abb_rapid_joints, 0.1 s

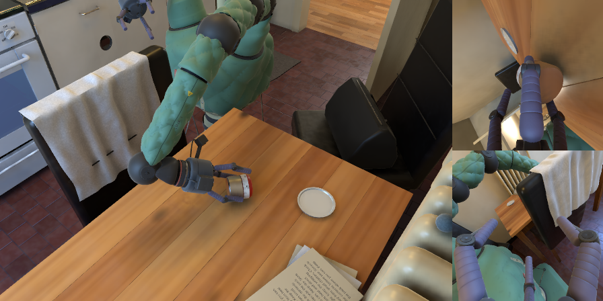R joints 33 -15 29 148 77 60 5, 288 -75 223, 43 86 -26, 90 -43 9, 102. L joints 16 66 3 59 -63 105 60, 494 468 50, -69 59 -41, 31 -27 -91, 72. Torso joints 125. Camera 978 813 757, -55 -44 -71, -62 78 -1
T_ROB_R: MoveAbsJ [33.0,-15.0,29.0,147.6,76.8,60.0,5.4], vmax, fine, tool0;
T_ROB_R: g_MoveTo 101.9;
T_ROB_L: MoveAbsJ [15.8,66.1,2.8,59.4,-63.1,104.8,60.1], vmax, fine, tool0;
T_ROB_L: g_MoveTo 72.4;
Set_torso [125.3];

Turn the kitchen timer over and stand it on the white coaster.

T_ROB_R: g_MoveTo 102.0;
T_ROB_L: MoveAbsJ [15.8,66.6,2.6,58.8,-63.2,105.3,59.6], vmax, fine, tool0;
T_ROB_L: g_MoveTo 68.0;
